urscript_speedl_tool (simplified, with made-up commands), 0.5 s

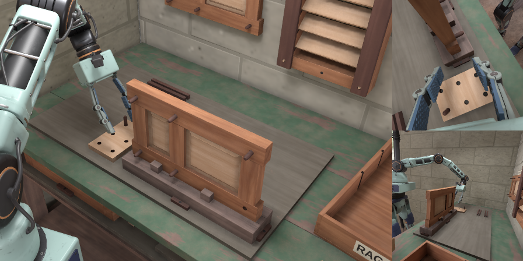R -191 753 982, 40 83 -40, -75 4 -66, 63. Base. Camera 878, 1 62 78, 100 -2 0

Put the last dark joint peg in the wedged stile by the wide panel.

speedl(in_tool([-0.060, -0.049, -0.012, -0.15, -0.58, 0.30]), a=5)
rq_move(213)
set_base([0.000, 0.000, 0.000])
